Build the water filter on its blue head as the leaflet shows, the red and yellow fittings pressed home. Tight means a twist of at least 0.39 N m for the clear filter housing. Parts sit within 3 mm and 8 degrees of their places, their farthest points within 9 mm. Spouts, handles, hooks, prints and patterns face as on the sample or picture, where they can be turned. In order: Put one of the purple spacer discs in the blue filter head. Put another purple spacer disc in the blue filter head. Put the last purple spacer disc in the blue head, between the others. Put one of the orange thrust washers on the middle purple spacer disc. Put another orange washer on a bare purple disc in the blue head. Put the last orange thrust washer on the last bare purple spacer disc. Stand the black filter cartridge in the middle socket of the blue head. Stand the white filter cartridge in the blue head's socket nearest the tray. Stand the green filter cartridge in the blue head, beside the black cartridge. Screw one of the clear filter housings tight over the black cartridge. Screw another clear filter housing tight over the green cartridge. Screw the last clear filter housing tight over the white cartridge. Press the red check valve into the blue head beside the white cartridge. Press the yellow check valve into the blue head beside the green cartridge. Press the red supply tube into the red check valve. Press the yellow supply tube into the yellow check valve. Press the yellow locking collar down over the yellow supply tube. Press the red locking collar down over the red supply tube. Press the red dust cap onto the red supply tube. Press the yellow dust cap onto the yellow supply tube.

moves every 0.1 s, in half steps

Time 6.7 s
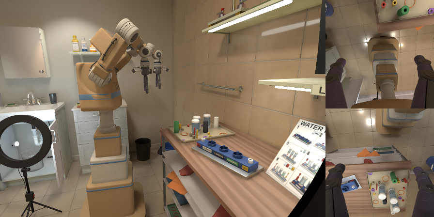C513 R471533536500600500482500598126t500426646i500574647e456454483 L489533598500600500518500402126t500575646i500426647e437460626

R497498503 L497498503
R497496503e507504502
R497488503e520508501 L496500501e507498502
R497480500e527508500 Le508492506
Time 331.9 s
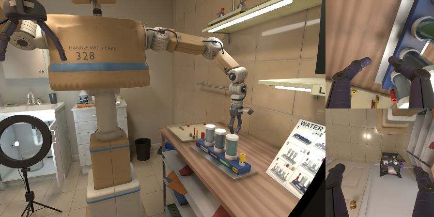C513 R409489379500600500594500535126t500426646i500574647e355418379 L596586479500600500424500435032t500524646i500476647e565474500

B501502508
B503505522
B505509540
B506513555
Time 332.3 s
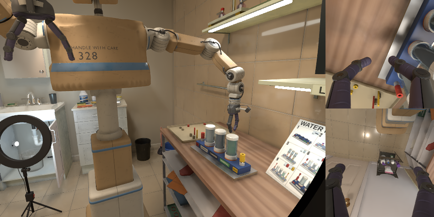C513 R418490377500600500591500542126t500426646i500574647e362418374 L597586491500600500429500429032t500524646i500476647e565475508

B507516565
B508518572
B509518574
B509517572
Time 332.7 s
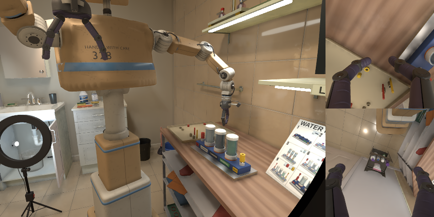C513 R441489377500600500582500557126t500426646i500574647e388418363 L597586521500600500443500418032t500524646i500476647e561474534

B507515565
B506513554
B505509540
B503505523
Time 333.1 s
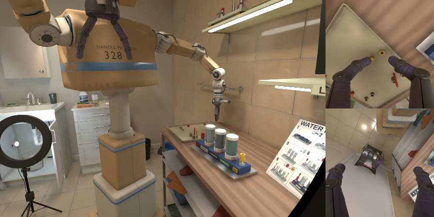C513 R462489380500600500571500570126t500426646i500574647e410418357 L591586548500600500457500410032t500524646i500476647e554474554

hold
hold
hold
hold
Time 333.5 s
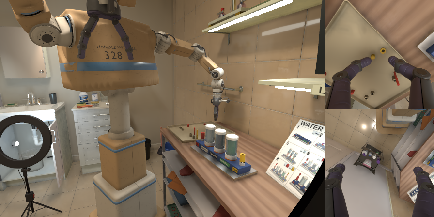C513 R462489379500600500571500570126t500426646i500574647e412418357 L591586548500600500458500409032t500524646i500476647e553474555

hold
hold
hold
hold
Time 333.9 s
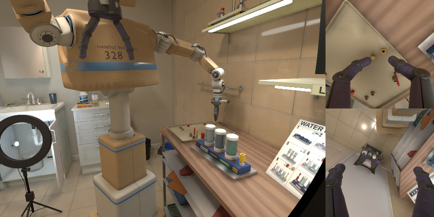C513 R462489380500600500571500570126t500426646i500574647e412418357 L591586548500600500458500409032t500524646i500476647e553474555

L492496499500496500500t500495500i500505500
L484498500500490500500
L474500501500482500500t500498500i500502500
L466500501500474500500t500492498i500511497
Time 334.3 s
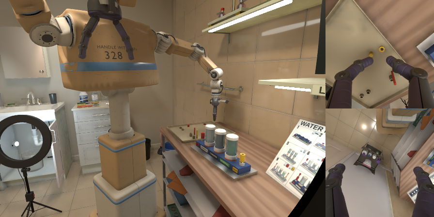C513 R462489380500600500571500570126t500426646i500574647e412418357 L588586548500600500466500406024t500521646i500480647e553473556

L457502500500468500500t500499500i500501500
L452502500500464500500t500494498i500508497
L450502501499464498500t500502501i500497501
L450502501500462500500
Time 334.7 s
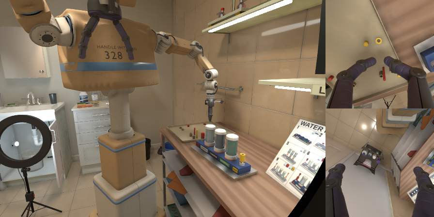C513 R462489380500600500571500570126t500426646i500574647e412418357 L579587548500600500490500400015t500517645i500485645e551470559

L450502501500462500500t500503501
L452502500500462500500
L450504501500462500500
L452504500500464500500
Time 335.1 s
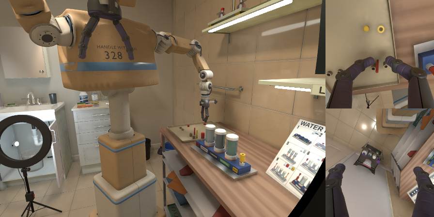C513 R462489380500600500571500570126t500426646i500574647e412418357 L570589548500600500517500402020t500519646i500482646e549468561

L450504501500462500500
L450506501500462500500
L450508501500462500500
L453508501500464500500
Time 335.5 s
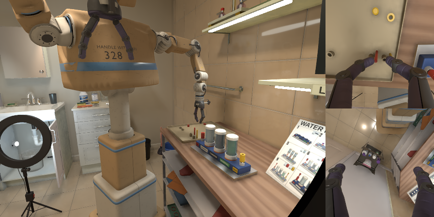C513 R462489380500600500571500570126t500426646i500574647e412418357 L560591549500600501543501410020t500519646i500482646e549467561

L456512501499466498500
L463516500499470498500
L473518500500480500500
L486518499500490500500
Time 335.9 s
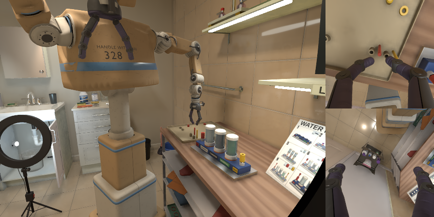C513 R462489380500600500571500570126t500426646i500574647e412418357 L554594549500600501559500419020t500519646i500482646e549469561

L494512500
hold
L497496500500500500500
L497496500
L497498500
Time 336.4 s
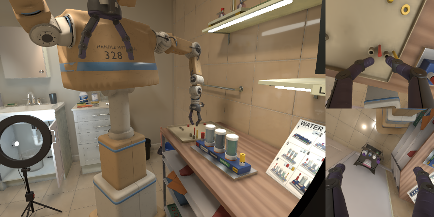C513 R462489380500600500571500570126t500426646i500574647e412418357 L554596549500600500559500419020t500519646i500482646e549470561

L498508501
L497520503
L497534500
L497544500
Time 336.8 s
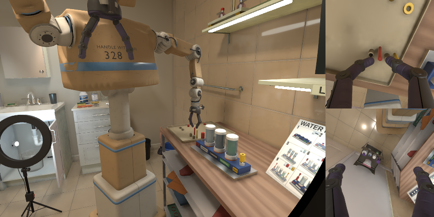C513 R462489380500600500571500570126t500426646i500574647e413418357 L554600549500600500559500419020t500519646i500482646e550474559

L497546500500500500500
L497538500
L497528500
L498518501
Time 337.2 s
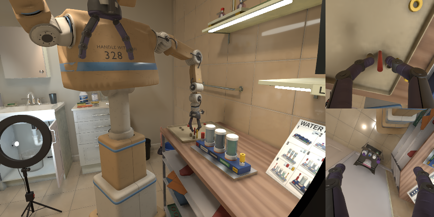C513 R462489380500600500571500570126t500426646i500574647e412418357 L553609549500600500559500419020t500519646i500482646e550483557

L497508500
hold
hold
Lt500495500i500504500
hold
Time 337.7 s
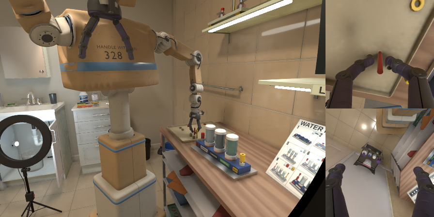C513 R462489380500600500571500570126t500426646i500574647e412418357 L553610549500600500559500419019t500518646i500482646e550484556

Lt500495500i500504500
Lt500495500i500504500
Lt500495500i500504500
Lt500495500i500504500
